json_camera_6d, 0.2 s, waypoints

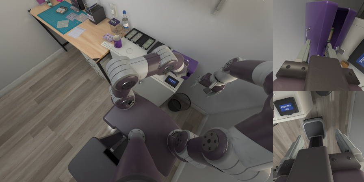R 387 -8 557, 0 36 93, 78 58 -23, 94. L 375 -204 744, 45 -37 81, -37 75 55, 47. Camera 743, 0 -36 -93
{"right": {"position": [0.387, -0.008, 0.557], "rotation": [0.621, -0.730, 0.285, 0.784, 0.579, -0.225], "gripper": 0.094}, "left": {"position": [0.375, -0.204, 0.744], "rotation": [0.812, 0.545, -0.208, -0.366, 0.754, 0.545], "gripper": 0.047}}

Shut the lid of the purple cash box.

{"right": {"position": [0.388, -0.008, 0.557], "rotation": [0.621, -0.731, 0.284, 0.784, 0.578, -0.225], "gripper": 0.094}, "left": {"position": [0.368, -0.189, 0.764], "rotation": [0.811, 0.546, -0.208, -0.368, 0.754, 0.545], "gripper": 0.047}}
